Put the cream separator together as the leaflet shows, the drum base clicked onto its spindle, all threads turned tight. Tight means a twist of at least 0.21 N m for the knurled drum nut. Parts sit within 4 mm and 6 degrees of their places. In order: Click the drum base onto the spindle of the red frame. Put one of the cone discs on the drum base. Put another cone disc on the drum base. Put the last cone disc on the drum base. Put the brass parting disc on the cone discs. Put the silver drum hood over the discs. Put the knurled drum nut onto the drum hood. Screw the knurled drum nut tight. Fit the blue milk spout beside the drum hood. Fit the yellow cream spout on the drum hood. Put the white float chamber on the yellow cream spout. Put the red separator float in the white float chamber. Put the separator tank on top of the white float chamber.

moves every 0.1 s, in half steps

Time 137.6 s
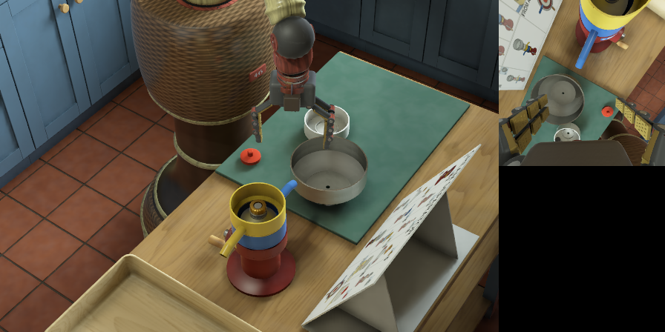C546 R513813574499600500400499509132e486673646

R539540597500490500500
R538540595500490500500
R538542595501492498500
R539544593501492498500
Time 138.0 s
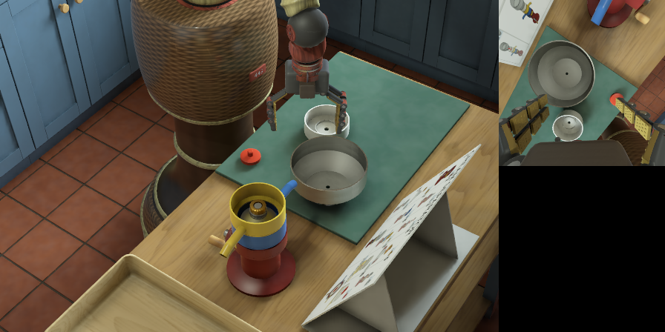C546 R522822594500600499400500502132e491672653

R536546594503492499500
R537546592502490501500
R538548590500490500500
R536552589501492498500
